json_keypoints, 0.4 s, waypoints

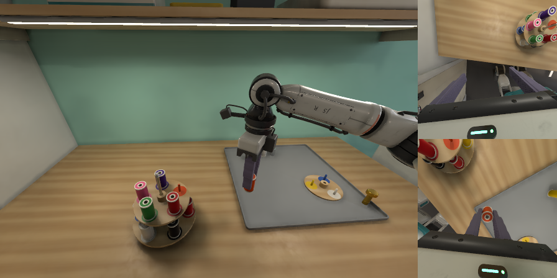R 433 -258 138, 0 -1 -100, 60 -80 0, 30. L 370 269 297, 0 0 -100, 0 -100 0, 128. Base. Head -20 30. Camera 155 -31 473, 81 -29 -50, -34 -94 0
{"right": {"points": [433.7, -257.5, 257.9, 418.3, -238.1, 137.9, 448.0, -278.3, 137.9]}, "left": {"points": [369.8, 269.2, 417.0, 370.0, 195.2, 296.9, 369.8, 343.2, 297.0]}, "base": [0.0, 0.0, 0.000], "head": [-0.346, 0.523]}

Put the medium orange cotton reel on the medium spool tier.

{"right": {"points": [487.6, -110.2, 289.0, 471.7, -96.0, 168.9, 503.8, -125.3, 169.1]}, "left": {"points": [369.9, 269.5, 416.8, 370.0, 195.4, 296.9, 369.8, 343.4, 296.8]}, "head": [-0.344, 0.524]}
